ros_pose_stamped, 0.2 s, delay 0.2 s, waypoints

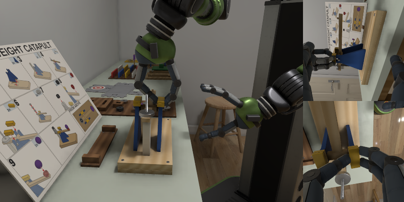R 543 -9 904, -8 7 -99, -76 64 11, 10, tips 0 -12 141, 12 15 147, -12 15 146. L 395 8 838, 76 -64 -4, -3 2 -100, 126, tips 0 75 145, 12 -74 147, -12 -74 147. Base. Camera 868 399 1069, -56 -77 -31, -81 59 0
right_pose: {position: {x: 0.5434, y: -0.0089, z: 0.9037}, orientation: {x: 0.419, y: -0.907, z: -0.051, w: 0.022}}
right_gripper: {position: 0.0097}
right_thumb: {thumb_x: 0.0000, thumb_y: -0.0119, thumb_z: 0.1415}
right_index: {index_x: 0.0115, index_y: 0.0148, index_z: 0.1466}
right_middle: {middle_x: -0.0115, middle_y: 0.0150, middle_z: 0.1464}
left_pose: {position: {x: 0.3946, y: 0.0078, z: 0.8377}, orientation: {x: -0.305, y: 0.653, z: -0.629, w: 0.292}}
left_gripper: {position: 0.1261}
left_thumb: {thumb_x: 0.0000, thumb_y: 0.0751, thumb_z: 0.1455}
left_index: {index_x: 0.0115, index_y: -0.0741, index_z: 0.1465}
left_middle: {middle_x: -0.0115, middle_y: -0.0741, middle_z: 0.1465}
base: {forward: 0.0000, left: 0.0000, turn_left: 0.000}

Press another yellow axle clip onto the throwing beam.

right_pose: {position: {x: 0.5435, y: -0.0092, z: 0.9050}, orientation: {x: 0.417, y: -0.907, z: -0.045, w: 0.021}}
right_gripper: {position: 0.0171}
right_thumb: {thumb_x: 0.0000, thumb_y: -0.0151, thumb_z: 0.1419}
right_index: {index_x: 0.0115, index_y: 0.0190, index_z: 0.1461}
right_middle: {middle_x: -0.0115, middle_y: 0.0192, middle_z: 0.1458}
left_pose: {position: {x: 0.3942, y: 0.0072, z: 0.8378}, orientation: {x: -0.308, y: 0.654, z: -0.627, w: 0.293}}
base: {forward: 0.0001, left: 0.0001, turn_left: 0.001}
